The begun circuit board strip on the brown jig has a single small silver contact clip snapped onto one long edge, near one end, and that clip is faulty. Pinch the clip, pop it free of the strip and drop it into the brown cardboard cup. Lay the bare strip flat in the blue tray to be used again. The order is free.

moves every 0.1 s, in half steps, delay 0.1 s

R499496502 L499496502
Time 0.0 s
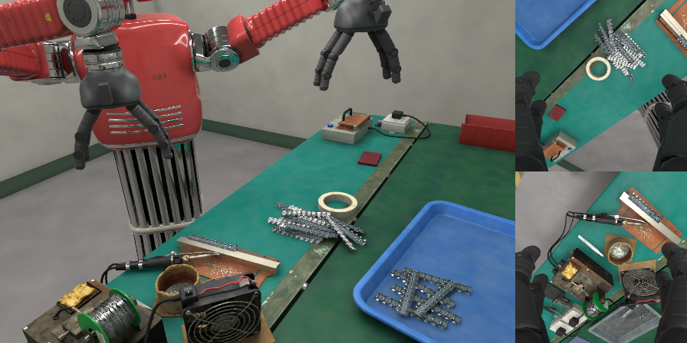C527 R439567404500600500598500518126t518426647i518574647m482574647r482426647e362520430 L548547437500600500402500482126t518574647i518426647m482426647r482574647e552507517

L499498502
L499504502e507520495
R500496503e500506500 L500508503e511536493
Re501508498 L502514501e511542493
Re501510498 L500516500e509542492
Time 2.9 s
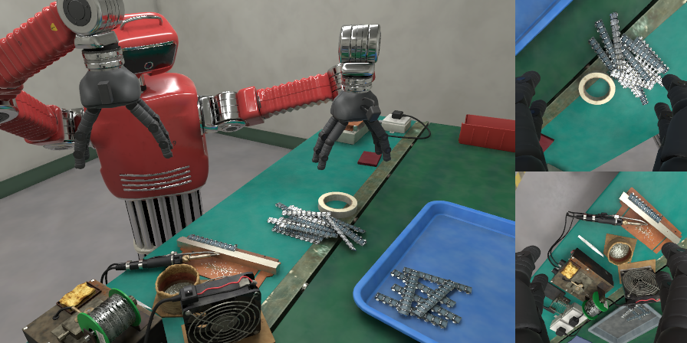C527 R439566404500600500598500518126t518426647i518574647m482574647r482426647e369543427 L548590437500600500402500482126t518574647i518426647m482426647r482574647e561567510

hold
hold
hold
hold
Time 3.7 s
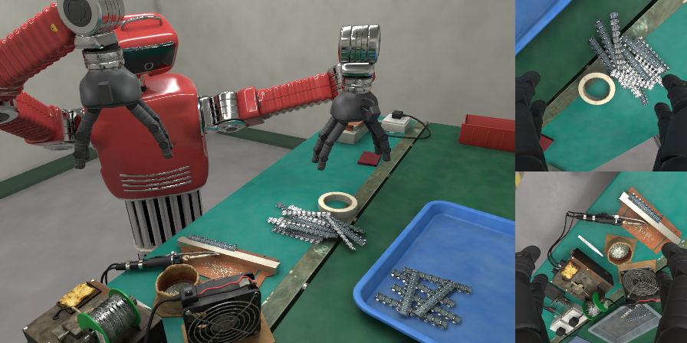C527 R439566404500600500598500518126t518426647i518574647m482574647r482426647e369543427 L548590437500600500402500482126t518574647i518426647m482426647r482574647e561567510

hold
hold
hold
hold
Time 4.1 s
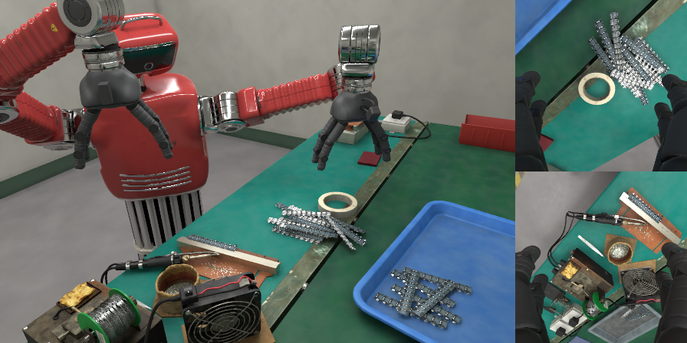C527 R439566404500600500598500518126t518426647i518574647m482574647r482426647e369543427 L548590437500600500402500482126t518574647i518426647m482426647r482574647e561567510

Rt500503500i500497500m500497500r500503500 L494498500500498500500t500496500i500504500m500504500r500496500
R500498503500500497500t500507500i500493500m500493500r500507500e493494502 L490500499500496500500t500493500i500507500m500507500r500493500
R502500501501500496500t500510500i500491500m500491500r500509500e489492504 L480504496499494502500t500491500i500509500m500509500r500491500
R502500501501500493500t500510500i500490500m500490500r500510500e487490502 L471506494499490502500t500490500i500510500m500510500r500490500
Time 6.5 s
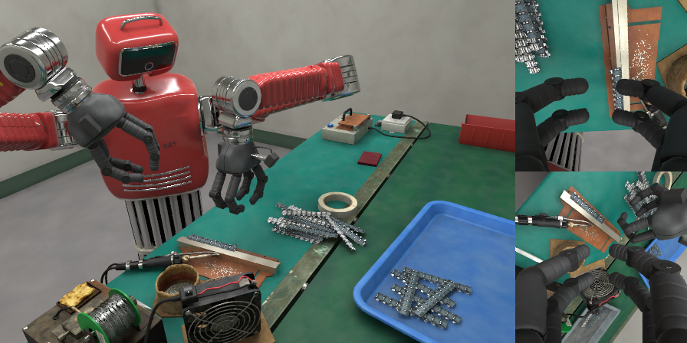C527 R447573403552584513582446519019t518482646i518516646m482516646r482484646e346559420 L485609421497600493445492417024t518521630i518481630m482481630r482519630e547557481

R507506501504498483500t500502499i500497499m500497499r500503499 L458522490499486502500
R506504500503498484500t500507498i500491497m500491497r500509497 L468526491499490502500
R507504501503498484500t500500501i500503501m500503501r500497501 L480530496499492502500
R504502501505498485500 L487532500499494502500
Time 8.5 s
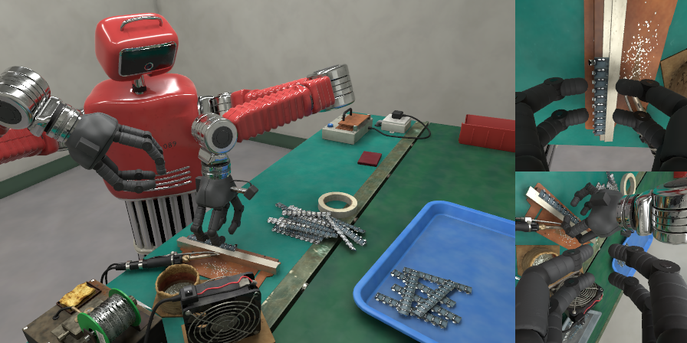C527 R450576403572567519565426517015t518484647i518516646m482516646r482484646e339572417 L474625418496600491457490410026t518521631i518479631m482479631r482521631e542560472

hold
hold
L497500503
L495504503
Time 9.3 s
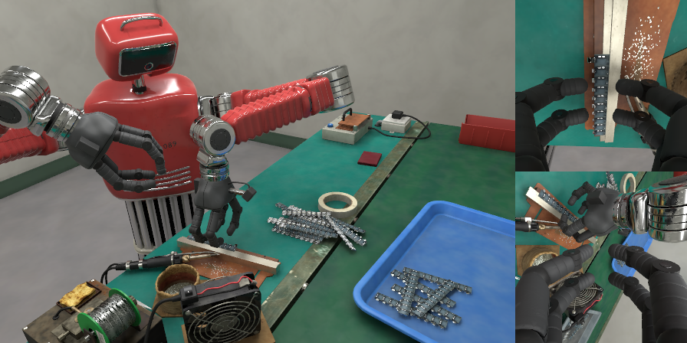C527 R450576403572567519565426517015t518484647i518516646m482516646r482484646e339572417 L473626418496600491457490410026t518521631i518479631m482479631r482521631e542560472

L495504503e497498497
L495504503
L497506503
L499508502
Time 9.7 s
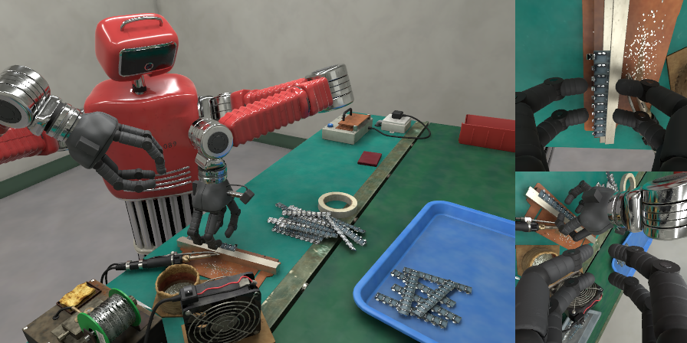C527 R450575403572567519565426517015t518484647i518516646m482516646r482484646e339572417 L472628419496600491457490410026t518521631i518479631m482479631r482521631e541560471

R500498503 L499508502
L500506503
L500504503
hold
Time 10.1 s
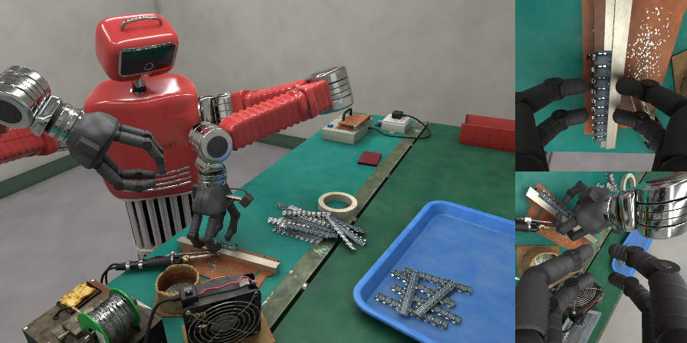C527 R450576403572567519565426517015t518484647i518516646m482516646r482484646e339572417 L472630419496600491457490410026t518521631i518479631m482479631r482521631e541561471

L499500502
L499500502
L500500500
L500500500
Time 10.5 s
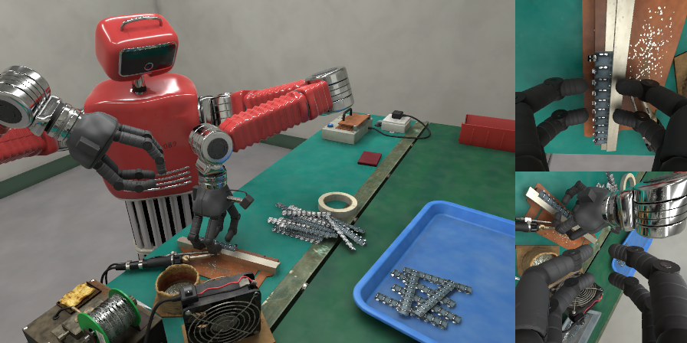C527 R450576403572567519565426517015t518484647i518516646m482516646r482484646e339572417 L472631419496600491457490410026t518521631i518479631m482479631r482521631e541561470

L500500503
L500502503
L500496500
hold
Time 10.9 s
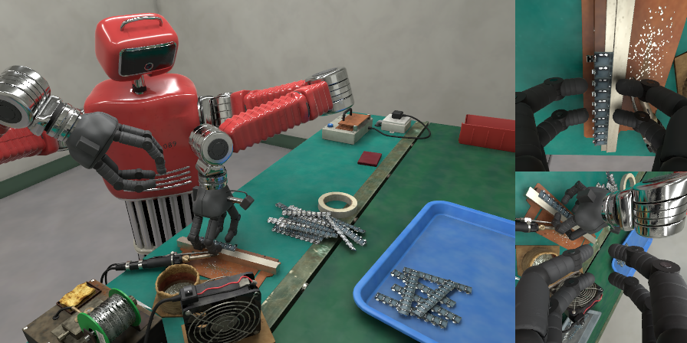C527 R450576403572567519565426517015t518484647i518516646m482516646r482484646e339572417 L472632419496600491457490410026t518521630i518479631m482479631r482521630e541561470

hold
hold
hold
hold
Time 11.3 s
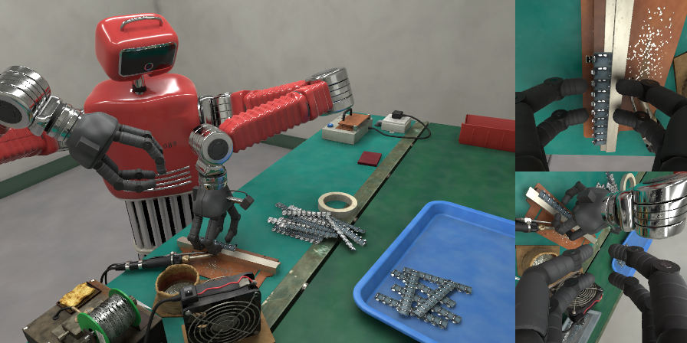C527 R450576403572567519565426517015t518484647i518516646m482516646r482484646e339572417 L472631419496600491457490410026t518521631i518479631m482479631r482521631e541561470

L500498503t500496500i500503500m500503500r500496500
Lt500494500i500505500m500505500r500495500
Li500505500m500505500r500495500
Lt500497500i500505500m500505500r500495500
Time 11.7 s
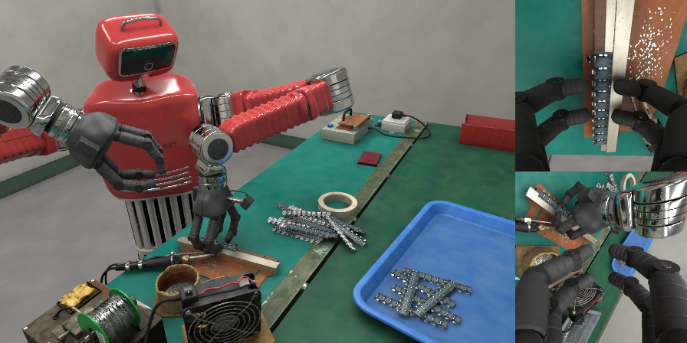C527 R450576403572567519565426517015t518484647i518516646m482516646r482484646e339572417 L472631419496600491457490410018t518517630i518482631m482482631r482518630e541561470

Lt500498500i500505500m500505500r500495500
L499500502t500498500i500502500m500502500r500495500
Lt500501499i500502499m500502499r500498499
Lt500499498i500505497m500505497r500495497
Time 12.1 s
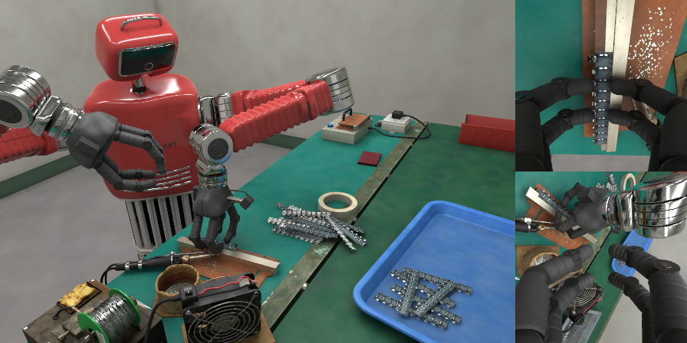C527 R450576403572567519565426517015t518484647i518516646m482516646r482484646e339572417 L472631419496600491457490410014t518515631i518485631m482485631r482515631e541561470

L499500502t500498498i500507496m500507496r500493496
Lt500498499i500505497m500506497r500495497
Lm500505498
hold
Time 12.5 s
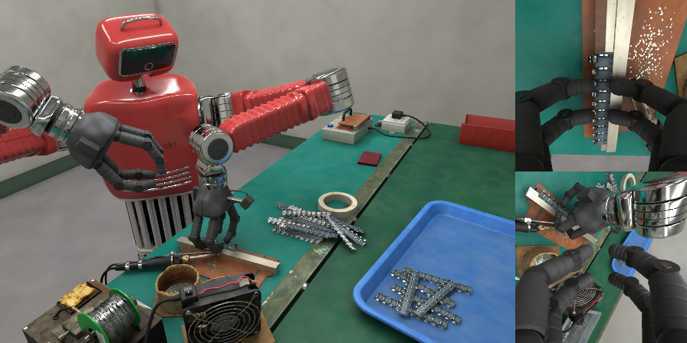C527 R450576403572567519565426517015t518484647i518516646m482516646r482484646e339572417 L472631419496600491457490410014t518515630i518485630m482485630r482515630e541561470

Li500505498
hold
hold
hold
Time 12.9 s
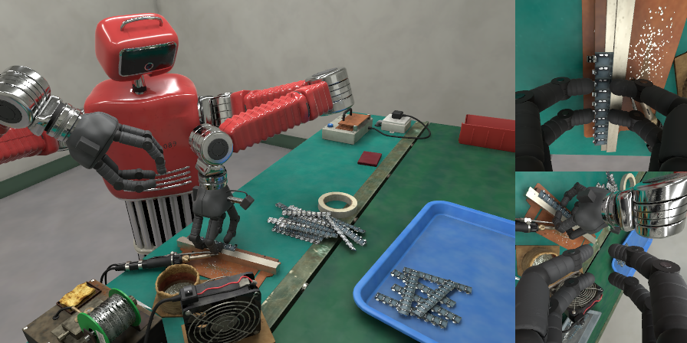C527 R450576403572567519565426517015t518484647i518516646m482516646r482484646e339572417 L472631419496600491457490410014t518515630i518485630m482485630r482515630e541561470

L500496500
L500492500
L499482502
L499472502499502502500i500506497m500506497r500493497
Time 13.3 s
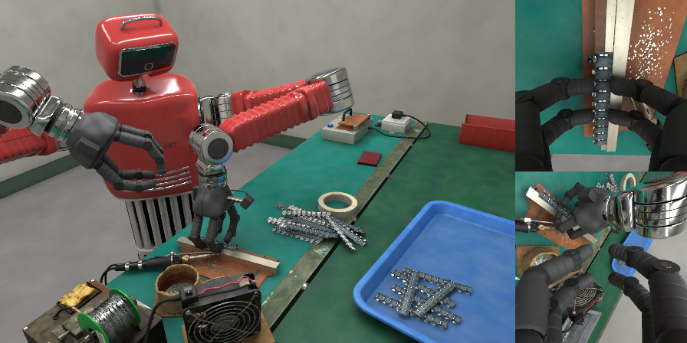C527 R450576403572567519565426517015t518484647i518516646m482516646r482484646e339572417 L472631419496600491457490410014t518515630i518485630m482485630r482515630e541561470

L500466503497506500500t500497498
L503462503494512500500i500506497
L505464504492520503500
L505470504489526504500
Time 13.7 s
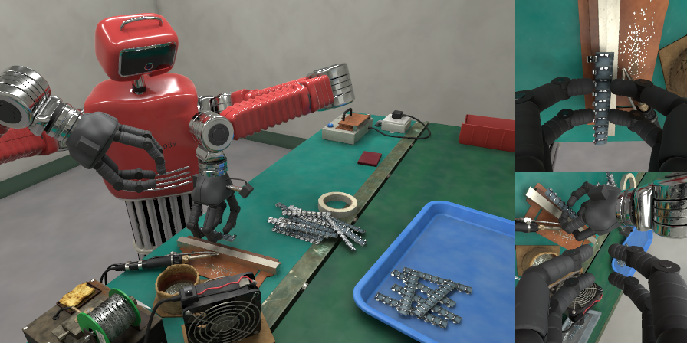C527 R450576403572567519565426517015t518484647i518516646m482516646r482484646e339572417 L472624419494599489451487414014t518516630i518486630m482485630r482515631e542559472

L506474505486530504500
L505476507486532504500
L506476505486532504500
L506478505486530504500e519504530
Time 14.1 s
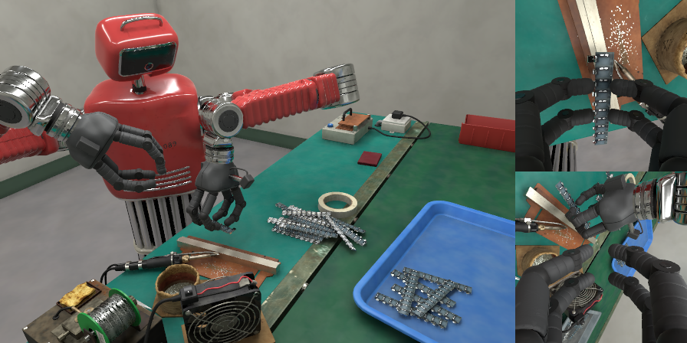C527 R450576403572567519565426517015t518484647i518516646m482516646r482484646e339572417 L473618420487597481433478429014t518516630i518486630m482485630r482515631e547561478

L506478505486532504500
L506476505486532504500
L505476504488532505500
L506478505488530505500
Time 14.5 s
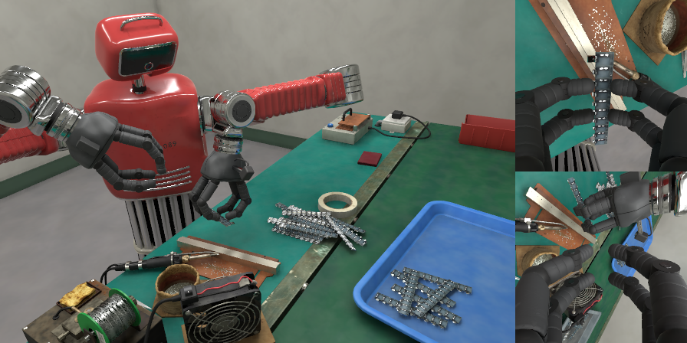C527 R450576403572567519565426517015t518484647i518516646m482516646r482484646e339572417 L474614420479594475419469450014t518516630i518486630m482485630r482515631e551563484

L506478505485532505500
L506478505485532505500
L507480504486532504500
L506484502486532504500
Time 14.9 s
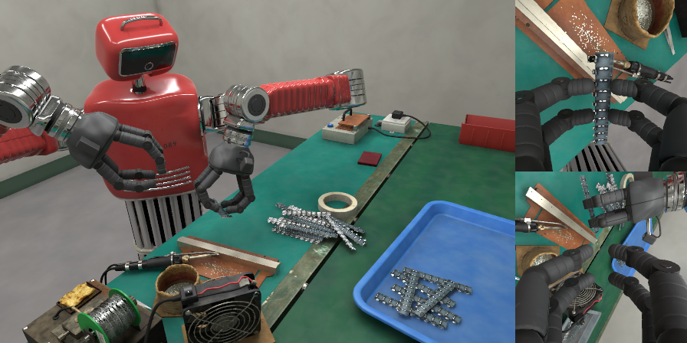C527 R450576403572567519565426517015t518484647i518516646m482516646r482484646e339572417 L475610421469591471411461474014t518516630i518486630m482485630r482515631e555566490

L505490504486532504500
L506494505486532504500
L506498505485532505500
L507498504485532505500e509516521
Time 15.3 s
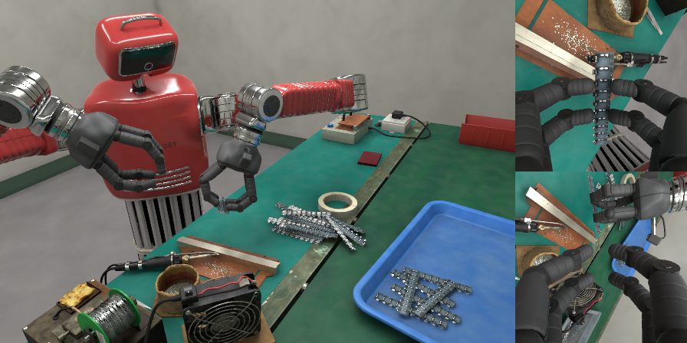C527 R450576403572567519565426517015t518484647i518516646m482516646r482484646e339572417 L476608421459586471410457501014t518516630i518486630m482485630r482515631e558571495

L507498504488532505500e508514518
L505498504486532504500e505514512
R503502503 L505498504486532504500
R509506505 L506498502486532504500
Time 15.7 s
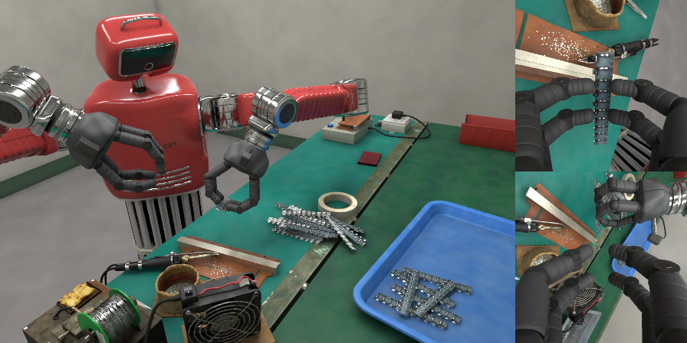C527 R450576403572567519565426517015t518484647i518516646m482516646r482484646e339572417 L478608422449582473415456527014t518516630i518486630m482485630r482515631e560574499

R519514508 L506498502485532505500
R529522509 L507498504485532505500
R538532511 L507498504486532504500
R542538512 L505498504486532504500
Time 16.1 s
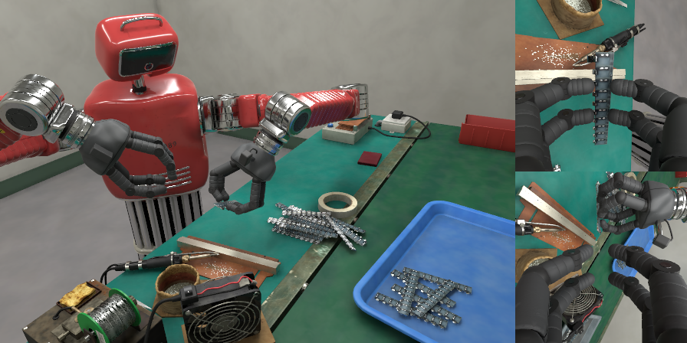C527 R455580404572567519565426517015t518484647i518516646m482516646r482484646e341574416 L479608422440577478426457552014t518516630i518486630m482485630r482515631e561578501

R544540514 L505498504486534504500
R544540514e528512495 L505498504486534504500
R539534513 L504498501488530505500
R532526512 L503498503489524504500
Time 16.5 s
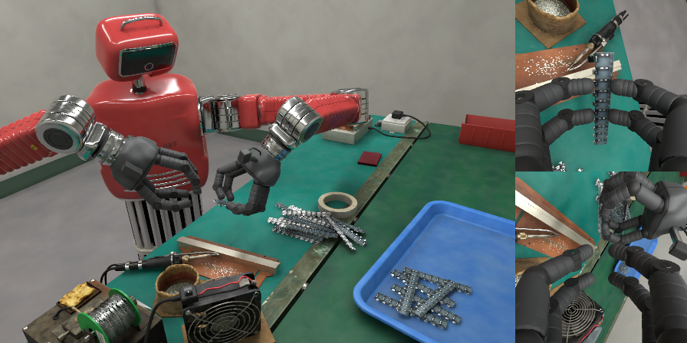C527 R465589407571567519565426517016t518484647i518516646m482516646r482484646e347577415 L480608423433573486443461573014t518516630i518486630m482485630r482515631e561581500

R526522509 L503498503493518502500
R520518507 L502498501496510502500
R515514505 L500496503497504500500
R512508505 L500496503
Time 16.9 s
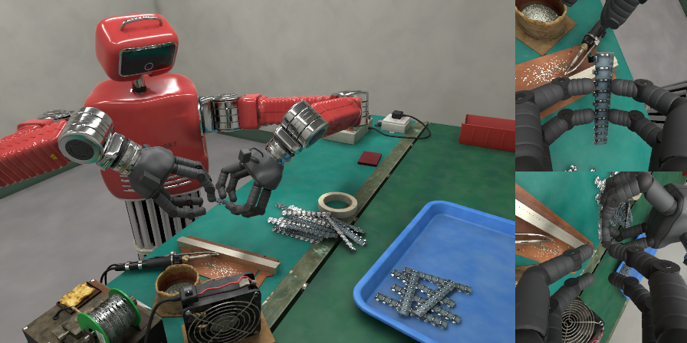C527 R470595408572567519565426517016t518484647i518516646m482516646r482484646e352579414 L480608423430571491453464580014t518516630i518486630m482485630r482515631e561582499

R509504505
R505502504
hold
hold
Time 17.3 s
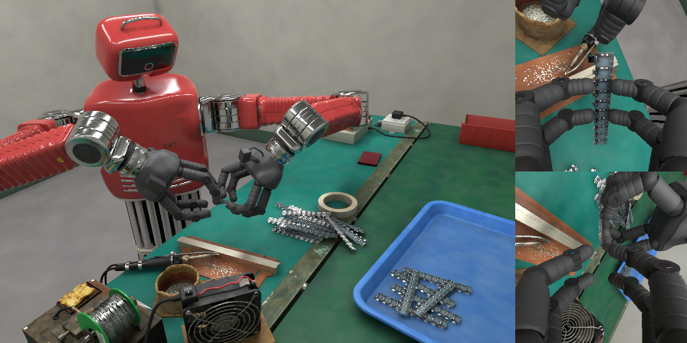C527 R472596409572567519565426517016t518484647i518516646m482516646r482484646e353580414 L480608423430571491453464580014t518516630i518486630m482485630r482515631e561582499

R502500501 Lt500496497m500507498r500491495
R505504504 Lt500495497i500508497m500508497r500490494
R509508505
R510510506 Lt500495497m500509496
R512512505
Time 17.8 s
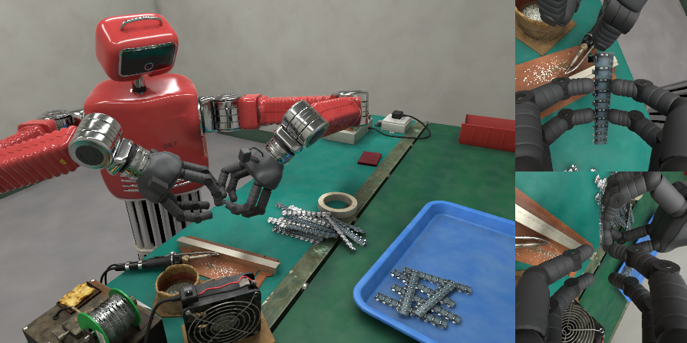C527 R473598409572567519565426517016t518484647i518516646m482516646r482484646e354581414 L480608423430571491453464580014t518515630i518485631m482485631r482515630e561582499

R512510505
R512508505
R509506505
R506504505
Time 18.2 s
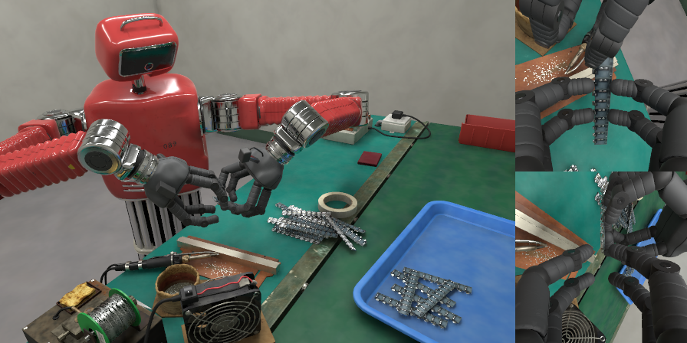C527 R476601410572567519565426517016t518484647i518516646m482516646r482484646e356582414 L480608423430571491453464580014t518515630i518485631m482485631r482515630e561582499

R503500503
hold
hold
hold
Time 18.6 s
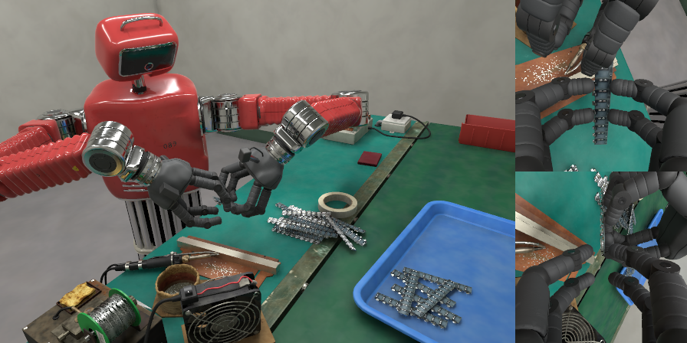C527 R477601410572567519565426517016t518484647i518516646m482516646r482484646e357583414 L480608423430571491453464580014t518515630i518485631m482485631r482515630e561582499

R500498503t500504500i500497500m500497500r500503500
Rt500505500i500496500m500496500r500504500
Rt500505500i500495500m500495500r500505500
Rt500505500i500495500m500495500r500505500
Rt500505500i500495500m500495500r500505500
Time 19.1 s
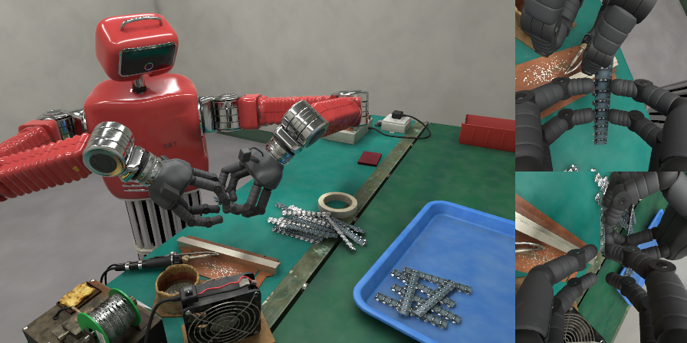C527 R477602410572567519565426517006t518490647i518512646m482512646r482488646e357583414 L480608423430571491453464580014t518515630i518485631m482485631r482515630e561582499

Rt500505500i500495500m500495500r500505500
Rt500504500i500500499m500495500r500505500
Rt500503499i500495498m500497499r500503499
Rt500509495i500486493m500489494r500511494
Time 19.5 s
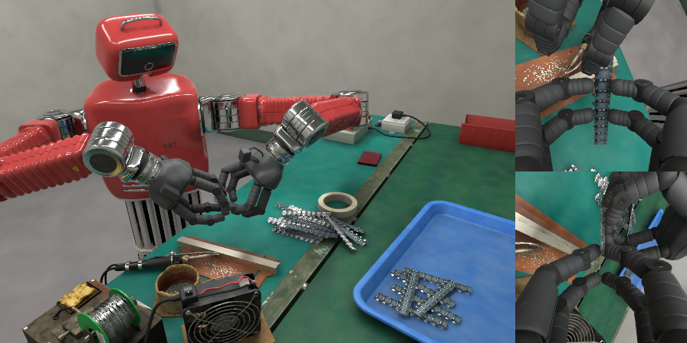C527 R477602410572567519565426517001t518494647i518511647m482507647r482493647e357583414 L480608423430571491453464580014t518515630i518485631m482485631r482515630e561582499

Rt500514492i500477489m500481489r500519489
Rt500515491i500476487m500480488r500520488
Rt500515492i500476488m500480489r500520489
hold
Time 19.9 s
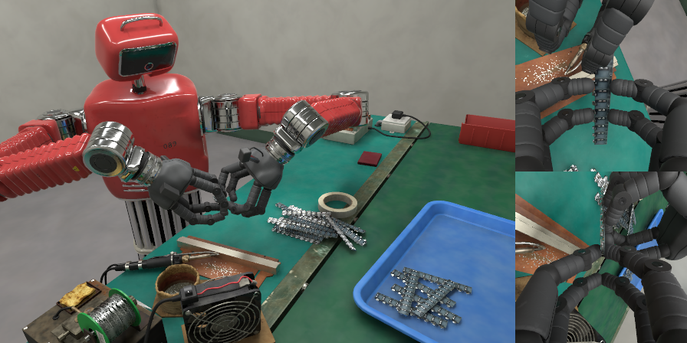C527 R477602410572567519565426517000t518495646i518509646m482505645r482495645e357583414 L480608423430571491453464580014t518515630i518485631m482485631r482515630e561582499

hold
hold
Li500509495m500509495r500490495
hold
hold
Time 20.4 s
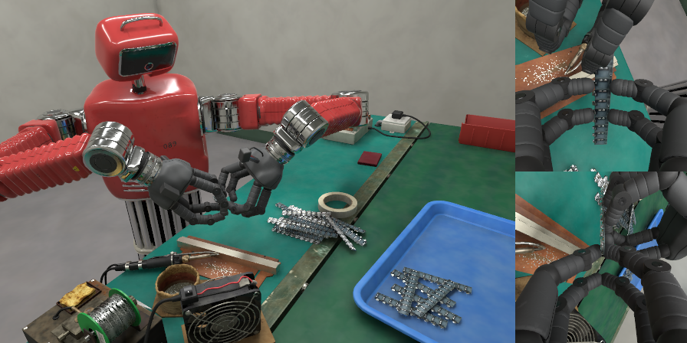C527 R477602410572567519565426517000t518495646i518509646m482505645r482495645e357583414 L480608423430571491453464580014t518515630i518485631m482485631r482515630e561582499

R500498500
R501498498e500494500
R503498497 Le500492503
R504498495
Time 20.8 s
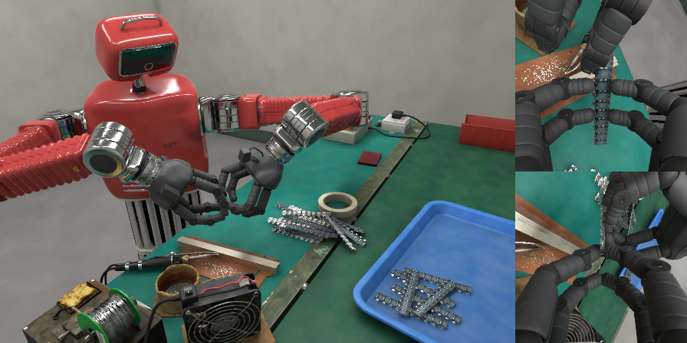C527 R477602410572567519565426517000t518495646i518509646m482505645r482495645e357582414 L480608423430571491453464580014t518515630i518485631m482485631r482515630e561582499

R505498494
R503500490
R502494486
R496488483
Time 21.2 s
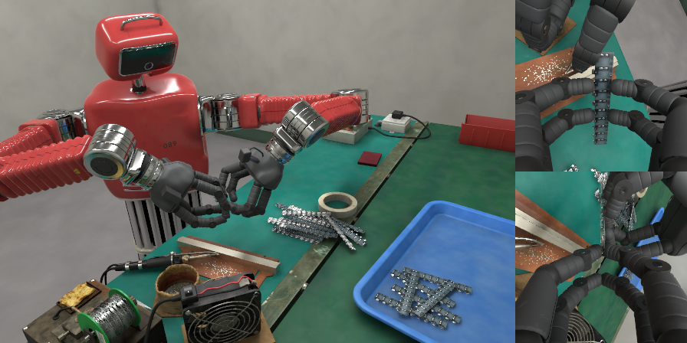C527 R478602407572567519565426517000t518495646i518509646m482505645r482495645e358582414 L480608423430571491453464580014t518515630i518486631m482485631r482515630e561581499

R492484485
R491486489
R492488493
hold
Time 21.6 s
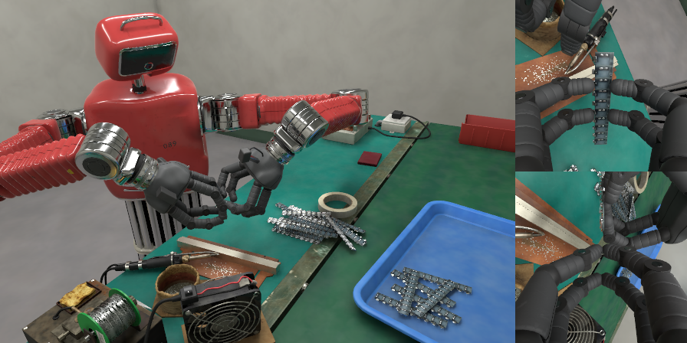C527 R476600404572567519565426517000t518495646i518509646m482505645r482495645e358582414 L480608423430571491453464580014t518515630i518486631m482485631r482515630e561581499

hold
hold
R497498500499500502500t500512494i500480490m500483491r500517491 L513496500500500497500
R494500495498500506500t500511495i500482492m500485493r500515493 L528496498501500496500t500496498i500508496r500491496
